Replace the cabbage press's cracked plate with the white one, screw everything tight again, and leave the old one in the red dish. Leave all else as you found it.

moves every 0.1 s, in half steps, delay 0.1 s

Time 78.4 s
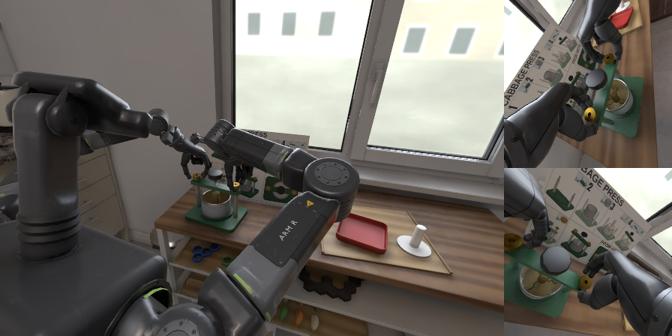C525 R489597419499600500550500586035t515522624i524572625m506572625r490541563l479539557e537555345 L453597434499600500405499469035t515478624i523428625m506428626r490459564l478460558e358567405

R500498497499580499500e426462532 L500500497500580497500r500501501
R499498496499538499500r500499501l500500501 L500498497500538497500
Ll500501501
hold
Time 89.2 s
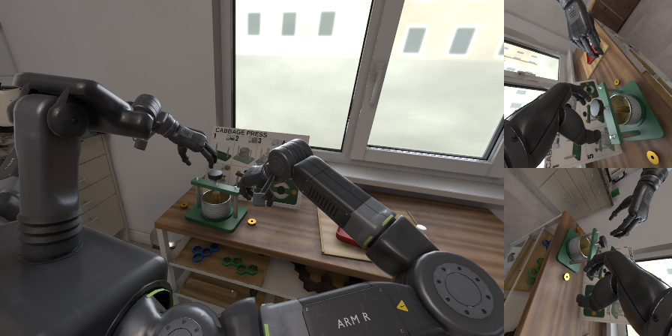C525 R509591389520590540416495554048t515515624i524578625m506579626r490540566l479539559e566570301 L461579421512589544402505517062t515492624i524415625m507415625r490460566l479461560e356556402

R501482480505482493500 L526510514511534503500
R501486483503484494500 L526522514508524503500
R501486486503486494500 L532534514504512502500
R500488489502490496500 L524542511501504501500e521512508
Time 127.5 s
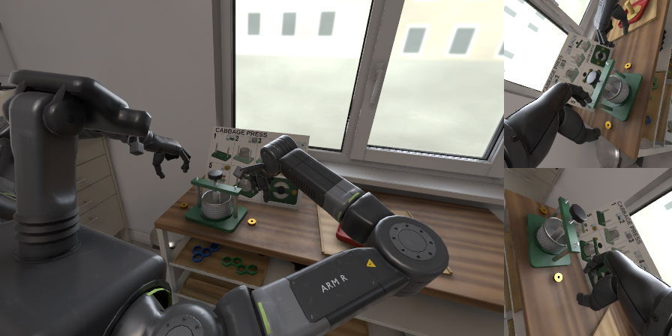C525 R511599408514598515458492591043t515518624i524575625m507576625r490540566l479540559e561568317 L440585414497597524419512442055t515488625i524419625m506418626r490460566l478461559e344553395

R498528513492530512500 L489552535489462494500
R497526511494530511500 L494558541489462494500
R498524510494530511500 L498560545489462494500e519514515
R497522508492528512500 L499562547489462494500
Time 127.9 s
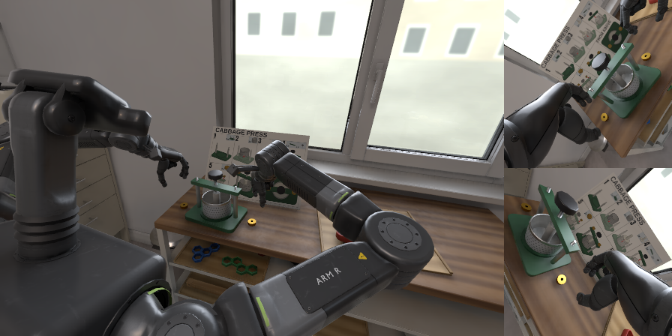C525 R510605411508599507479495598043t515518624i524575625m507576625r490540566l479540559e559570321 L438596421496599514438509422055t515488625i524419625m506418626r490460566l478461559e344557397

R497522508492528512500 L498560545489464494500
R494530511494524508500 L498558542489464494500
R489546515495520507500 L497556541490462495500
R484560515e491516522 L499554534492464494500
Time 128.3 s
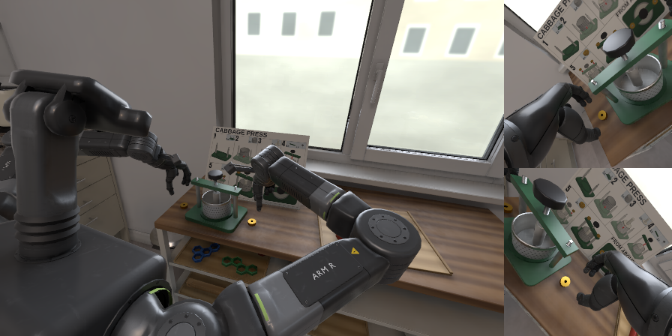C525 R509611413501600501498499600043t515518624i524575625m507576625r490540566l479540559e558571325 L437609430498600505461504408055t515488625i524419625m506418626r490460566l478461559e348561400

R481566512499504501500e491520522 L497554527493470495500
R481560506 L498560521494482497500
R484556504 L498568518499492499500e509530510
R490544501 L498566510e507526507
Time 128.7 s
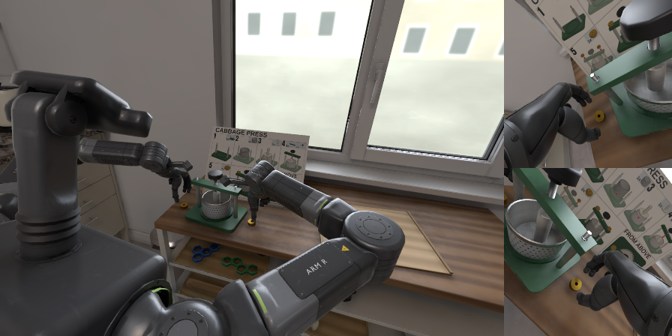C525 R505624416500600500501500600043t515518624i524575625m507576625r490540566l479540559e556575329 L437621436500600500479499402055t515488625i524419625m506418626r490460566l478461559e352566403

R494534500 L500552503
R499522499 L500534500
R500516497 L499522499
R501508499 L499512499
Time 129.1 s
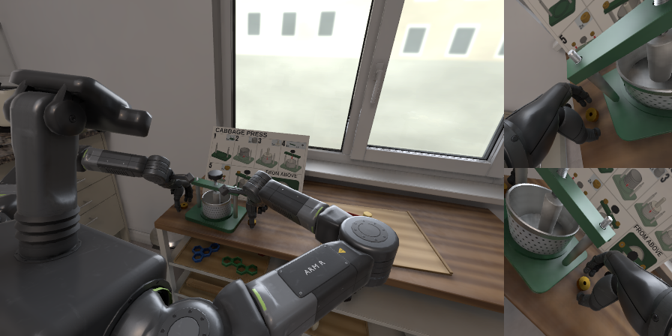C525 R504631416500600500501500600043t515518624i524575625m507576625r490540566l479540559e556579331 L437631437500600500479500402055t515488625i524419625m506418626r490460566l478461559e353571404

hold
R499500499
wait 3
Rt500506500i500494500m500494500 Lt500495500i500506500m500506500
R500496497500502500500t500511500i500489500m500489500 L500496500500502500500t500489500i500511500m500512500
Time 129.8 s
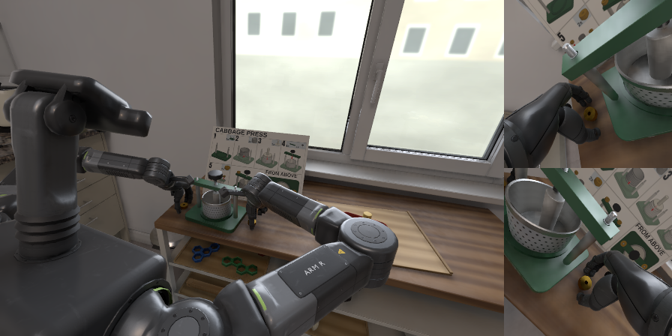C525 R504632416500600500501500600043t515518624i524575625m507576625r490540566l479540559e556580331 L437632437500600500479500402055t515488625i524419625m506418626r490460566l478461559e353572404

Rt500504500i500498500m500498500 Lt500488500i500512500m500513500
R499496496500500500500i500498500m500499500 L501496499500500500500t500489500i500511500m500511500
Rt499503500i500496500m500496500 L501498499500498500500t500495500i500505500
Rt500503499i500497499m500497499 Lt500496500i499504500
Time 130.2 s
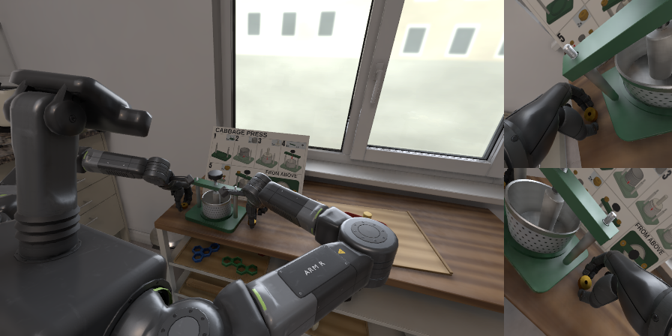C525 R504632416500600500502500600030t515524624i524569626m507570625r490540566l479540559e556580330 L437632437500600500478500402029t515476625i524432625m506432626r490460566l478461559e353572404

Rt500508499i500496499m499496499r500500498l500500499 L499498499t500499499i499501500m500502499
R499498499t501512497i499494498m499495498r500500497l501500497 Lt500494498i499503499m500503498r500500499l501500499
Rt501509498 L499496499t501490498i500504499m500505498r500500497l501500497
Ri499494499r500500497l501501498 Lt501490498i500504499
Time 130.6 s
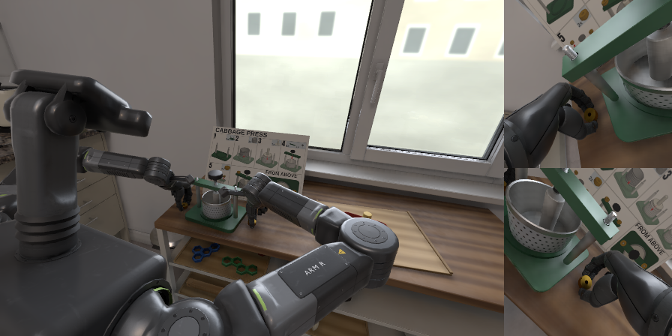C525 R504632416500600500502500600023t515528624i524566625m506566625r490540564l479540558e556580330 L437632437500600500479500402024t515474624i523435625m506435625r490460565l479461559e353572404

Rt500508498r500500497l500500498 Li500505499m500505499r500500497l501500497
R499496496l500500498 Lt500490497m500506498r500500497
Rt500509498r500500497l500500498 Li499506499l500500498
R500492497l500501498 L500494497m500506498r500500497l500500498
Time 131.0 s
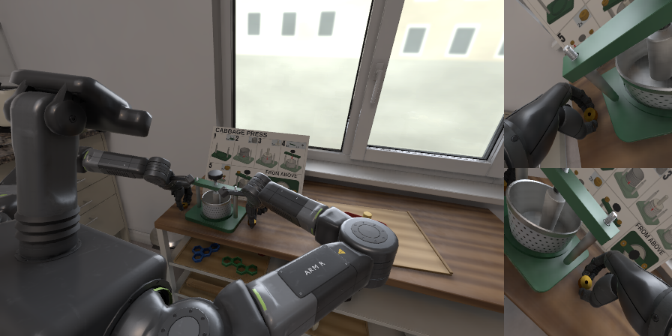C525 R504632415500600500502500600022t515528624i524565625m506565625r491540561l479540555e556580330 L437632437500600500479500402022t516473624i524436625m506435625r490460561l479460556e353571404

R500472500t501510498r500501497l500501498 L500480497t500489498l500500498
R500446500t501511498i499493499m500495499l500501498 L500460497r500499497l500499498
R499418499 L500440494m500506498l500499498
R497402494i499493498r499501499l500501498e496454498 L502428487e502466493
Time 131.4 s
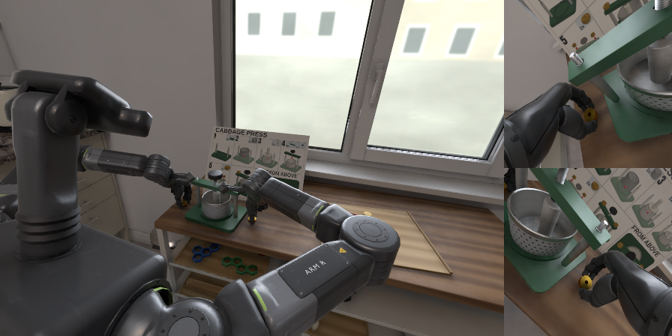C525 R504627416500600500502500600022t515528624i524565626m506565625r491541558l479541552e556578330 L437629437500600500479500402022t515473624i524436626m506435625r491460558l479460553e353570404

R493392487500498500500e494448497 L505420479t501490497i499504498r499499499l500499499e505460493
R487396477500494500500t501508498i500495499m500497499r499501499e496452493 L508418471500498500500t501492498i499504499m500505499e510458493
R480420467500482500500t501507498i500496499r500502499e502470487 L510422464t501493498i499503499m500504499r499499499
R479440462500470500500l500500501e506480480 L512424457500496500500t501490498i499505499m500506498r500499499
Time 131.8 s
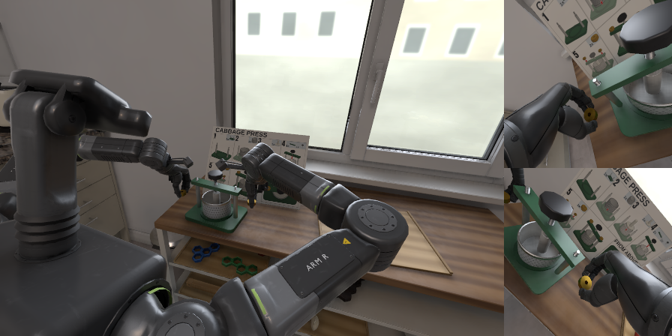C525 R503607413500600500500500600022t515528625i524565626m506564625r490542556l478542551e555568329 L438614434500600500479500402022t515473624i524436625m506436626r490458557l478459551e353563402

R475458455500464500500m501498499r500501500e509496481 L513428452500496500500
R470462449500462500500t501509498i499495499m500497499e511498479 L516426453500494500500t501489497
R467468446500462500500t501511497i499494498m500496498e511498479 L520432463499492501500r500499500
R467468449500462500500m500495498 L524438476499486501500t501490498
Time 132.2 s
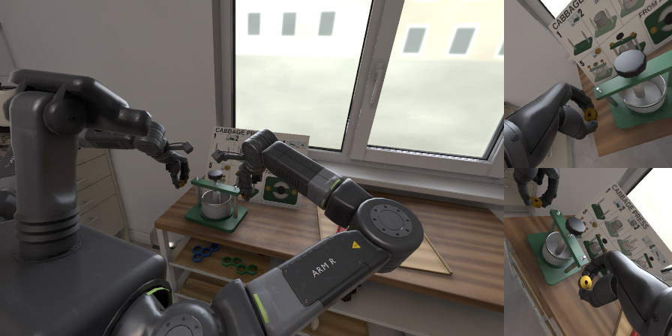C525 R498597405500600500477500597022t515527624i524565626m506565625r490543556l478542551e557566325 L441599425500600500482500402022t515473624i524436625m507436626r490458556l478459551e356554401

R472472463500462500500t501512497i499493498m500494498l501500500 L523456492500480500500
R474476478499462501500 L521472505500474500500t500489497
R479480498499462501500 L519488518500472500500
R482482513500462500500 L522492526500470500500t500490498
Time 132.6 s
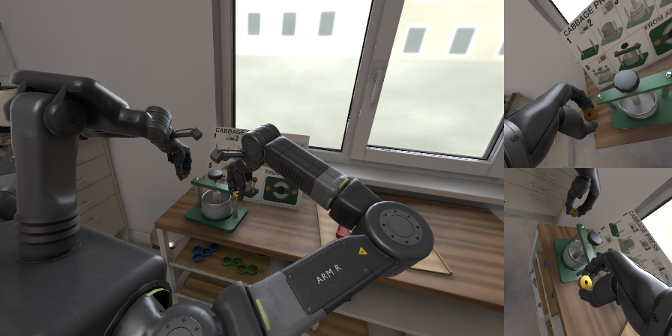C525 R492592397500600500452500588022t515528624i524565625m506564625r490543556l478542551e558565323 L446590423500600500495500400022t516473624i524436625m507436626r490457556l478459551e365548401

R487486533500462500500 L521496529501470501500t500491498i500504499m499505498
R492492551500462500500 L520498528501472501500t501489498i500505499m499506498
R496494564500464500500 L516500526501474499500t501490498
R498498569500466500500e459506559 L512500522501478499500m500505498
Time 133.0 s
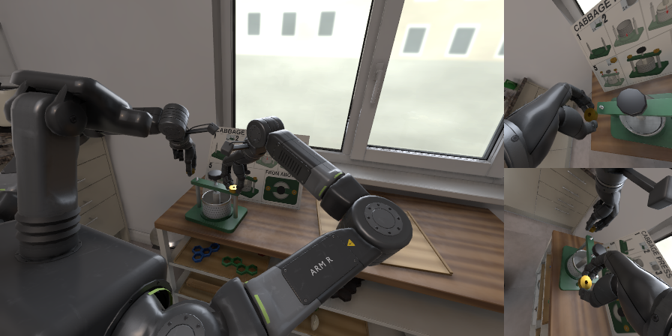C525 R490589403500600500430500571022t515528624i524565625m506564625r490543556l478542551e554567331 L450589428499600500516500401022t515473624i524436625m506436626r490457556l478459551e375546401

R499498561501468501500 L509500516501482499500t500492498i499503499
R498500548500472500500 L507502510500486500500t500494499m500504499
R499508534501482499500 L505510509500492500500t500495499i499502499m500503499r500501501l500500501
R498514524501490499500 L505516506t500495499r500501502e510504502
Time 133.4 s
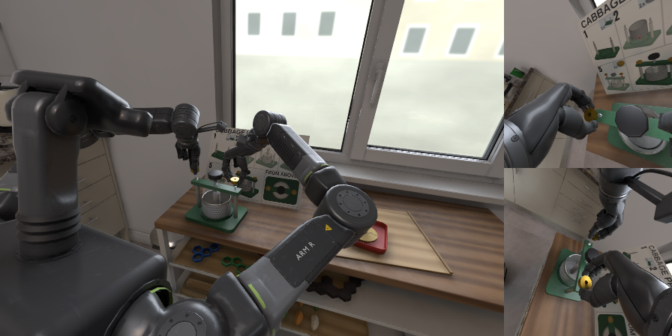C525 R489590416499600499416500554022t515528624i524565625m506564625r490543556l478542551e546568342 L453590433500600500530500405022t515473625i524436626m506436626r490457556l478459551e381547402

R500518511 L503516503t500495499r500501502l501501502
R500516503 L500512500t500493498
L499506499t500492498i500503499m500504498
R500502497 L499502499t500491498i500504499r500499499l500499499
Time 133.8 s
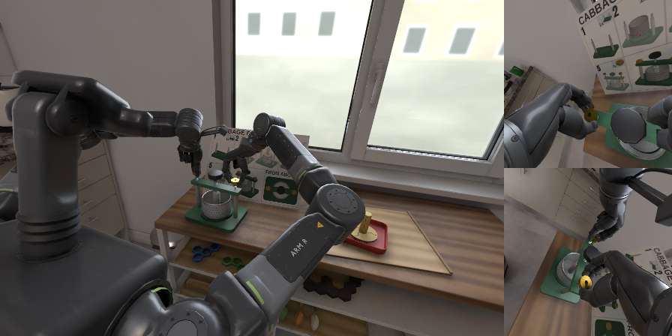C525 R489593419500600500413500550022t515528624i524565625m506564625r490543556l478542551e544570345 L453593434500600500531500405023t515474625i524436625m506436626r490458558l479459553e382547402

Lt500489498i499505499m500506498
Lm500506498r499499498l500499498
Lt501488497i499506499m500507498
Lt501489498i499505499m500506498
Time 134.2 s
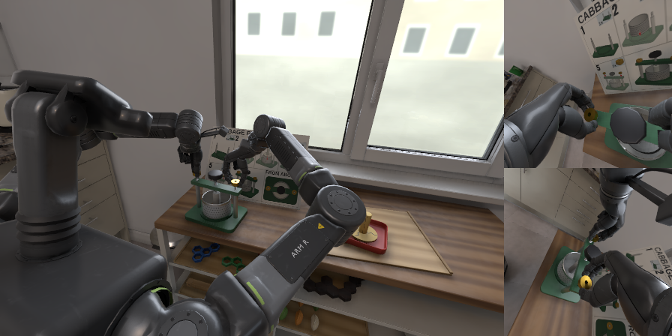C525 R489594419500600500413500550022t515528624i524565625m506564625r490543556l478542551e544571344 L453594434500600500531500405022t515473625i524436625m506436626r490457557l478458552e382548402

Lt500491498m500505498
R500498500 L497498497t500494499i500503499m500504499
R499500501 L497500497t500496499i500502499m500503499r500501501l501501501
R499502501 L499502499r500501503l501501502
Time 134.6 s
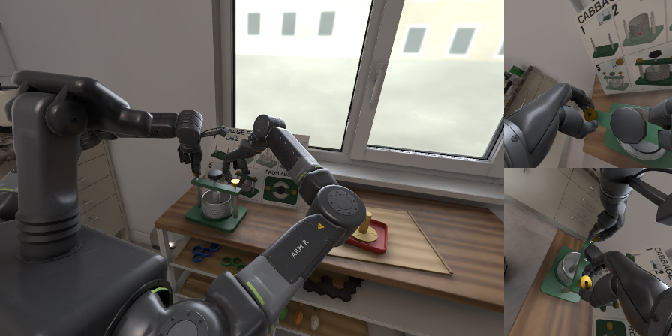C525 R490594419500600500413500550022t515528624i524565625m506564625r490543556l478542551e544571344 L453594434500600500531500405022t515473625i524436626m506436626r489457556l478458551e382548402

R499504501 L500504500t500497499i499501500r500501503l501501503
R499504499 L499504499r500501503l500501503
R497502497 Lt500494499i500502500
L497498497t501492498i500503499m500504498r501500500l501500500
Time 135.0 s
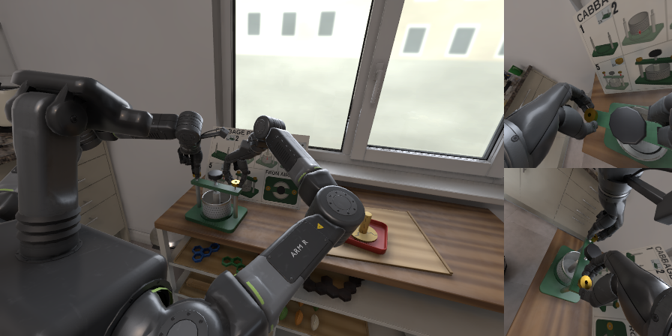C525 R490595420500600500413500550022t515528624i524565625m506564625r490543556l478542551e544571345 L453595434500600500531500405023t515474625i524436626m506436626r490459560l479460554e382548403

R499498496 L499498496t501491498r500499498l500499498
R500500497 L500498497t500493499i499503499
R500500500 L500498500t500491498i499504499m500505498r500499498
R500500500 L499500501t500489497i499506498m500506498r500499498l500499499
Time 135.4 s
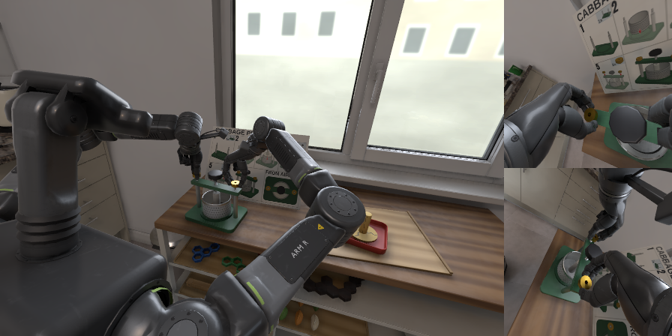C525 R489595420500600500413500550022t515528624i524565625m506564625r490543556l478542551e544572345 L453595434500600500531500405022t516473624i524436625m506436625r490458559l478459553e382548403

R499502499 L499504499r500499498l500499498
R499504499 L497506497i499505498
R499506499 L497504497t501489497i499505499r500500499
L499502499m500507498
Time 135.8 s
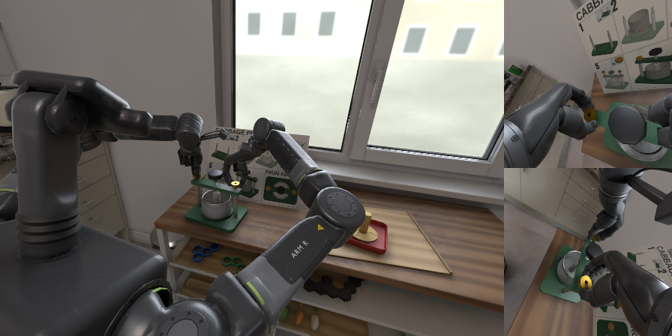C525 R489596420500600500413500550022t515528624i524565625m506564625r490543556l478542551e544572345 L453596434500600500531500405022t515473624i524436625m506436625r490457557l478458552e382549403

L500500497
R499500499
hold
hold
R499498499500512500500t501514497i498492498 L500498497500510500500
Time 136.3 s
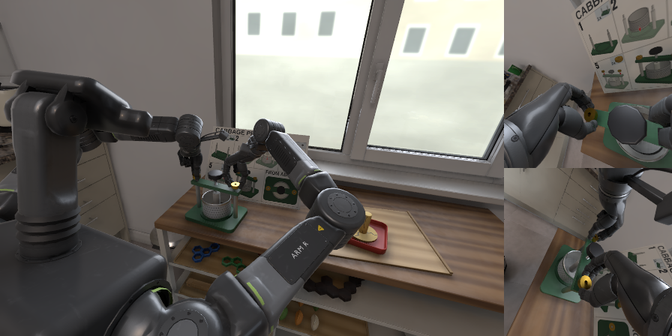C525 R489597420500600500413500550021t515528624i524565625m506564625r490543556l478542551e544573345 L453597434500600500531500405022t515473624i524436626m507435626r490457556l478458551e382549403

R499498499500528500500 L500498497500526500500
R500498497500558500500e520478474 L500498497500558500500
R500498497500584500500t502512497i499493498m500496499 L500498497500586500500
R500498497500600500500t502510497i499494498m500497499 L500496497499602499500e416532504
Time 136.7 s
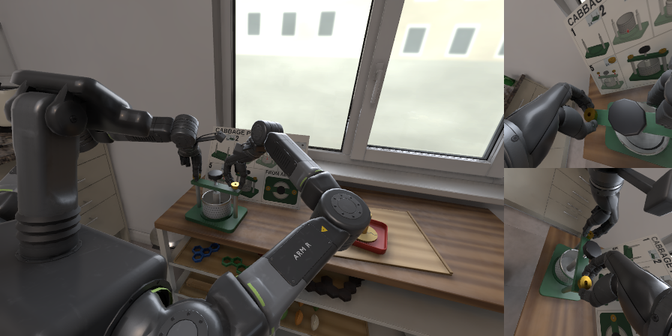C525 R489597420500600500425500566021t515527625i524564625m506563625r490543556l478542551e546571342 L453597434499600500512500401022t516473624i524436625m507436626r490457556l478458551e377550403

R499498499500604500500t501509498i499495499m500497499 L500498497499604499500
R497498497500604500500t501508498m500498499 L500496497500604500500
R497498497500606500500t501511498i499494499m500497499 L500498497500606500500e446546501
R500498497500604500500i499494498m500496499e449454536 L500496497499604499500
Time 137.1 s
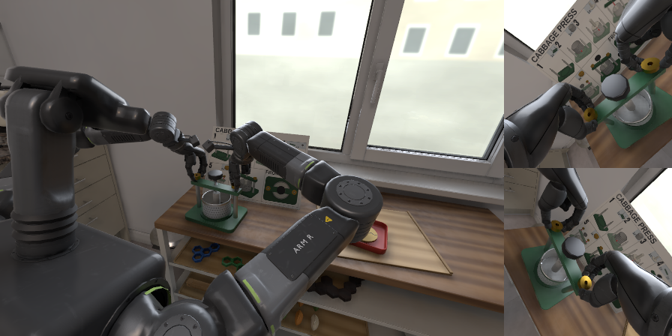C525 R489597420500600500487500599022t514527624i524565626m506564625r490543556l478542551e546561338 L453597434499600500443500418022t516472624i524436626m507435626r490457556l478458551e361558404

R500498497500602500500t502510498 L500496497499602499500
R500496497500602500500t503509498i499495498m500497499 L500496497500600500500t500490498
R500496497500606500500t503508498i499496499m500498499e418470553 L500496497500604500500e542554522
R500496497499600499500r500499501l500499501 L500496497500600497500
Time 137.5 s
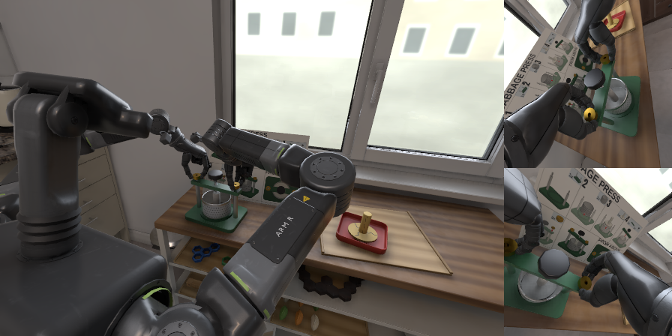C525 R489597420499600500556500583022t514527625i524564625m506564625r490543556l478542551e536553346 L453597434499600500403499476022t516473624i524436626m506436626r490457556l478458551e358567405

R499496496499568499500t502510498 L500496497500568497500t500491498i500504499m499505498
Rt502513497i499495499m500497499 Lt500493499i500503499
R500496497500506500500t503513497m500496499r500501499l500500499 L502496496501506501500t499495499m500504498l501500501
Li499502499m500503499r500501502l501501501
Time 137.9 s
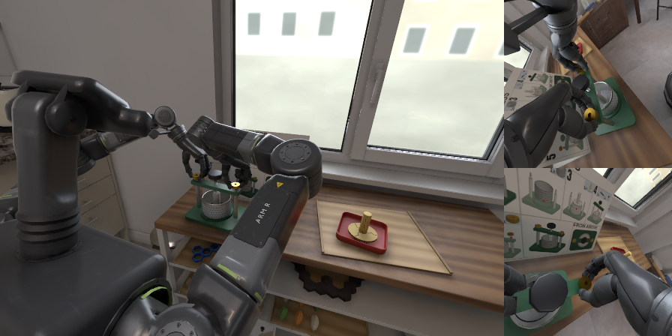C525 R489597420500600501588500548022t514527625i523564625m506564625r490542557l478541552e525550352 L453597434501600500403501523022t516473625i524436626m506436626r490457556l478458551e366573408

R500498497t503511498 Lt499496499l501501502
Rt503510498m500497499 Lr500501503l501501502
R500498497499494501500t501505499i500497499m500498499 L499498499500492500500t500498500i500501500m500501500r500500501l500500501
R500498497499484501500t499500500i500499500m500499500 L499498499500482500500t500499500m501500500r500499498l500499499
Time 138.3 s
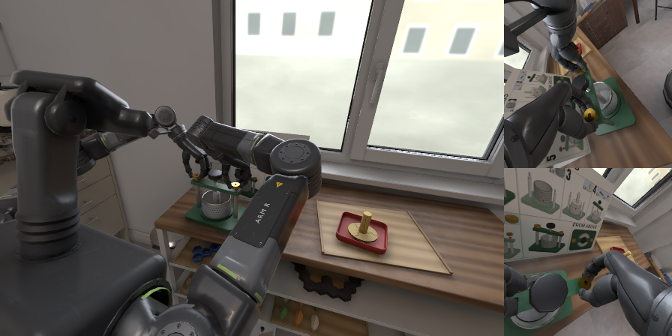C525 R489597419500600501588499548022t515527625i523564626m506564625r490543556l478541551e525550352 L453597434500600500403500524023t516474625i524436625m506436626r490458559l479459553e366573408

R500498497500460500500t500499500i500501500m500501500 L499498499501458501500t500501500i500499500m500499500r500500498
R499498499500428500500t499498500i500502500m500502500e555510466 L500498497501428501500t500502500i500499500m500499500r500500499e461476487
R500498497500404500500t500498500i500502500m500503500 L500498497500406500500t500503500i500498500m500498499
R500498497501396501500t500497500i500502500m500503500 L500496497500398500500t500503500i500497500m500498499
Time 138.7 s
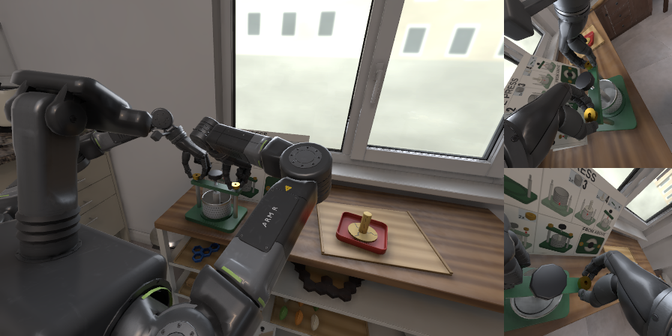C525 R489597420500600500572500570026t514525625i523567626m506566625r490543556l478541551e531551349 L453597434499600500400499495026t516475625i524434625m506434626r490458557l478458552e361571407

R500500497501396501500t500496500i500505500m500506500r500498503l500500502e568538453 L500498497500396500500t500504500i500494500m500494500r500500502l500501502
R501498499501394501500t500497500m500505500r500499503l500499503 L501498499501392499500t500502500m500495500r500503503
R503498497500392500500m500503500r500498507l501498506 L503498497501392499500r500502506l501502503
R503498497499392501500t501500500 L503496497500392500500l500501502e561452501
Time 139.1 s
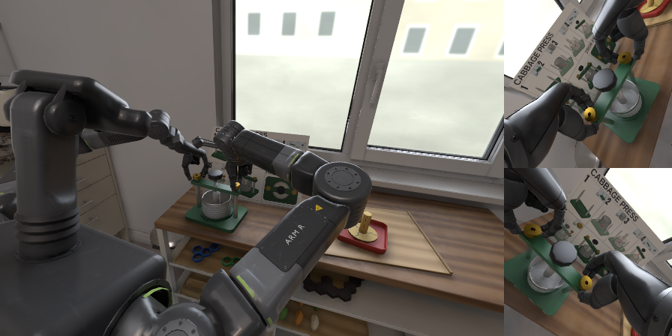C525 R489597419500600500506500600035t514522625i523571626m506571625r490542559l478541553e544557340 L453597434500600500429500430035t515479625i524429626m506429626r490459559l478459554e359563404

R501498499500394503500r500500503l500500503 L501498499500392500500t500499500
R500498500500396503500r500500502l500500502e496562522 L500498497500394500500r500500502l500500502
R499498499501396501500r500500502 L500498497499396501500r500500502
R497498497501420501500 L499496496500422503500
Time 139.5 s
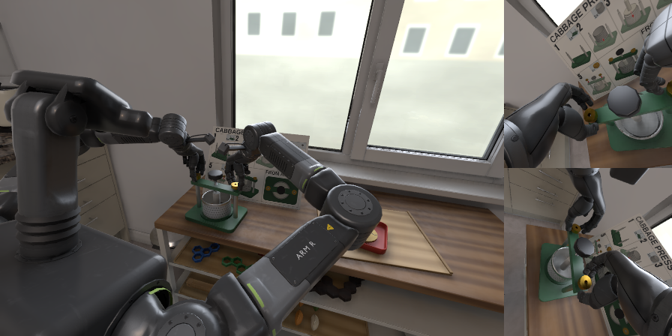C525 R490597419500600500437501577036t515521625i523572626m506572625r490541564l478540558e548569340 L453597434501600500496500400035t515478625i524428626m506428625r490460564l478460556e372554405

R497498497501460501500l501500501 L499498496500460503500l500500502
hold
hold
R499498499 Ll501500501
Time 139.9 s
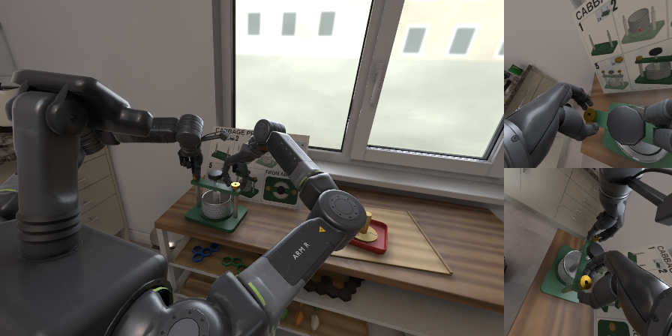C525 R489597419499600500413499550035t515522625i523572626m506572625r490541565l479539559e545573344 L453597434500600501531501405035t515478625i524428626m506428625r490460566l478461559e382552404

hold
hold
L499500499
R501498499 L500500497
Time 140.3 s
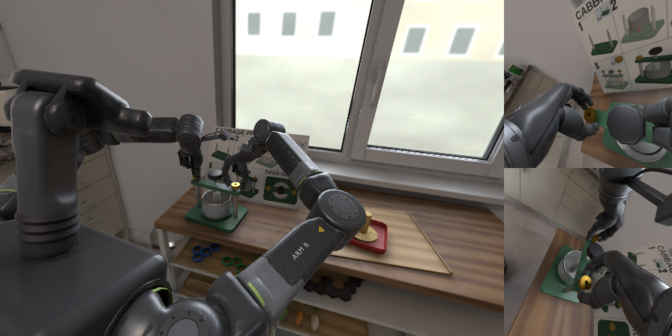C525 R489597420499600500414499550035t515522625i523572626m506572625r490541566l479539559e544573344 L453597434500600500531500405035t515478625i524428626m506428625r490460566l479461559e382552404

hold
hold
hold
R497498497500502500500t500505500i500495500m500496500 L499498499500502500500t500495500i499504500m500504500
R497498497500504500500t500506500i500493500m500495500 L499496499500504500500t500494500i499506500m500505500
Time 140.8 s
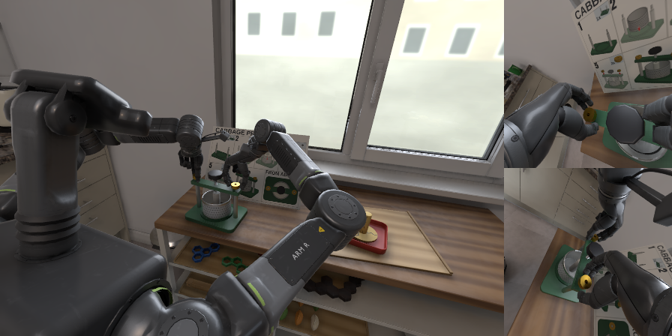C525 R490597420499600500414499550035t515522625i523572626m506572625r490541566l479539559e544573344 L454597434500600500531500405035t515478625i524428626m506428625r490460566l479461559e382552404

R499498499500506500500t500506500i500493500m500495500 L497496500500506500500t499494500i500506500m500505500
R499498499500512500500t500502500i500498500m500499500 L499496499501512499500t500498499i500501499m500501499
R499498499499546499500t501509497i499495498m500497498r500500499l500500499 L499498499500546500500t500488496i499505498m500505498r500499499l500500499e459506503
R499498499500582497500t501516495i499491497m500493497r500500497l500500497 L499498499500582500500t502476492i499510497m500510496r500500497l500500497
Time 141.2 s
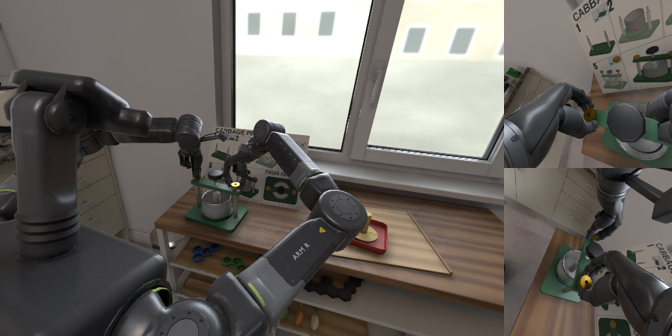C525 R490597420499600500416499554025t515527625i524566626m506567625r490541566l479539559e545573344 L453597434500600500526500404025t515474625i524433625m506433625r490460566l479461559e381553405

R499496499501600499500t501517495i499490497 L496496498499600499500t503468487i498516495m500515494e414526501
R499496499501604501500t502520494i498488497m499491497r500500497l501500497 L497496500499604499500t504458479i497521493m499520491r500500497l500500497
R499496499501604501500t503525491i498486496m499488496r500500497 L497496500501604499500t503461481i497520493r500500497
R499496499500606500500t504527489i497485495m499487495l501501498 L499496501501606499500t502464482i497518493m500517492r500500497l501499498e442546499
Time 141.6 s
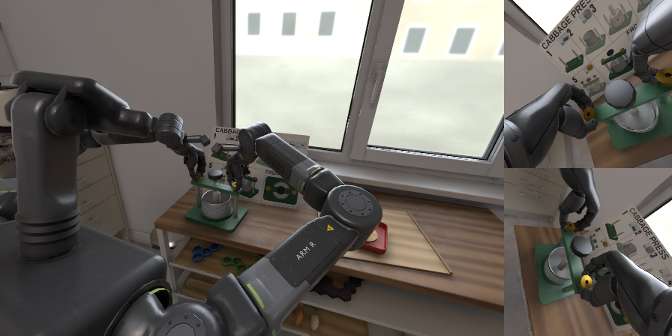C525 R489597419500600500464500593021t515529624i524565625m506566625r490541562l479539556e548566339 L453597433499600499465499406020t517470624i524435625m506434624r490460563l479460556e366557404

R499496499500608500500t503523492i498487496m500489496r500500497l500500498 L499496501500608497500t501470487i498514495m501513494r500500497l501499498
R499496499500606500500t503520493i498489496m500491497l500500498 L499494501499606499500t499475491i498511497m501510496r500500497l500499498
R499496499500604500500t502518494i498490497m500492497r500501497l500500498 L500494500499604499500t498480493i499508497m501508497l500500498
R499496499500608500500t502515495i498492497m500494497l500501498e420470555 L500494500500606500500t497484495i499507498m501506498r499499498l500500498e536552519
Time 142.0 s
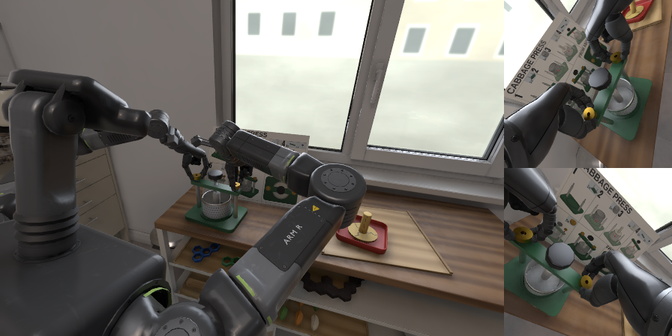C525 R489597419500600500537500593021t515530624i524565625m506566625r490540559l479540554e540557344 L453597434499600500411499455020t518470624i524435625m505435624r491460559l479459554e357566405

R499496499499606499500t502513496i498493498m500495498e412460549 L500494500500606497500t497489497i499505499m501504499l500499498
R500496497499572499500t502513496i499493498r499501499l500501499e432466530 L501494499500574497500t497488497m500506498
R500496497500532500500t503517495i499491498m500494498l500501499 Lt497484495i498508498m500508497r500498499
Rt504520494i499489497m499491497 L503496497500508500500t497485495
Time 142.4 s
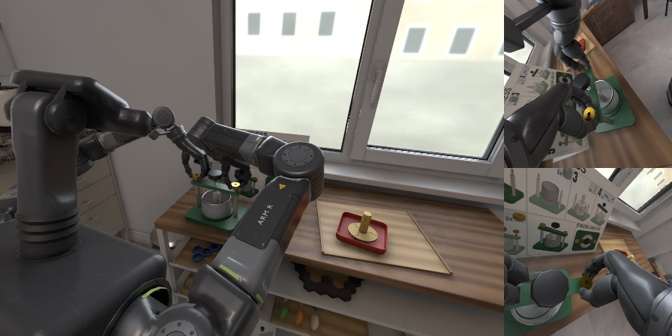C525 R489597420500600500586500550022t514529624i524565625m506566625r490542557l479541552e525550352 L453597434500600500402500520022t517470624i524434625m506434625r490459557l478458551e365574408

Rt503515496i498492498m500494498r500501499
R500496497t503513496 Lr500499499
Ri498493498 Lt498483495
Rt502512497m500495499 Lt498482494i498509497m500509496
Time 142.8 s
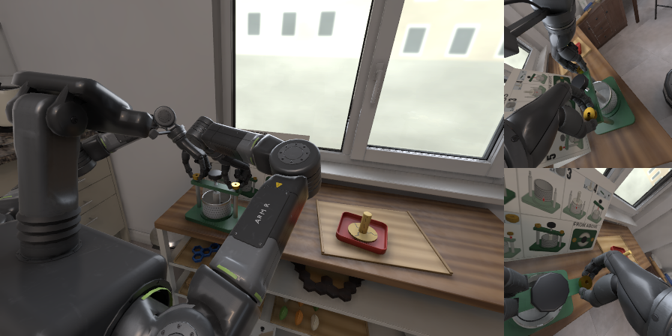C525 R489597420500600500588500548022t515529624i524565626m506566625r490543556l478541551e524550352 L453597434500600500403500524021t516470624i524434625m506434625r490457556l478458551e366574408

hold
R500494494m500495498
Lt498480493i498510497m500509496
Lt499479492m500510496
Rt501514496i499491497m499494497 Lt499478492i498511496
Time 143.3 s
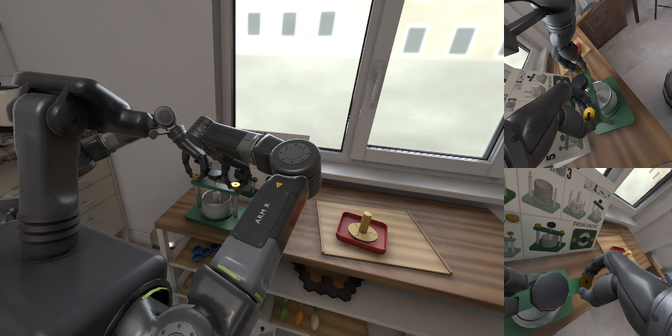C525 R489597419500600500588500548022t516529624i524566626m507567625r490543556l478541551e525550352 L453597434500600500403500524021t516470624i524435625m506434624r490457556l478458551e366574408

Rt502516495i499490497m499493497
Rt502517495i498489497m500492497
Rt502518494 L500498497t499477492m500511496
Ri498489496
Li498512497
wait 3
